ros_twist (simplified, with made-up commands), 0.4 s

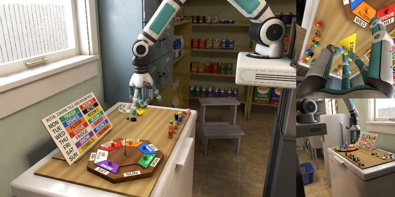R 551 205 165, 0 -1 -100, 95 -31 0, 8, tips 0 -13 146, 90 -29 145, 7 10 146, -7 9 146, -95 -31 143. Base. Camera 162 1226 568, 31 -89 -32, -94 -33 -1

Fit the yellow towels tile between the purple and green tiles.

twist: {linear: {x: -0.047, y: 0.231, z: 0.025}, angular: {x: 0.00, y: 0.00, z: 1.06}}
gripper: {position: 0.000}
thumb: {thumb_x: 0.000, thumb_y: 0.000, thumb_z: 0.000}
index: {index_x: 0.000, index_y: 0.000, index_z: 0.000}
middle: {middle_x: 0.000, middle_y: 0.000, middle_z: 0.000}
ring: {ring_x: 0.000, ring_y: 0.000, ring_z: 0.000}
little: {little_x: 0.009, little_y: 0.002, little_z: 0.005}
cmd_vel: {linear: {x: 0.000, y: 0.000}, angular: {z: 0.000}}
